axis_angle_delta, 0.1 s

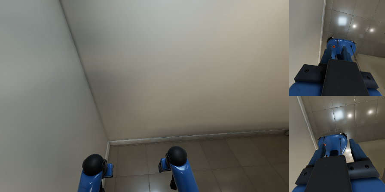R 369 -159 233, 16 0 -99, 0 -100 0, 74. L 369 160 233, 16 0 -99, 0 -100 0, 31. Base. Head -6 40. Camera 115 -9 962, 76 -8 -64, -10 -100 0

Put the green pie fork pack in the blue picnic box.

right position: 0.0 0.0 0.0
left position: 0.0 0.0 0.0
base: 3.2 -0.1 0.1
head: 0.1 0.0
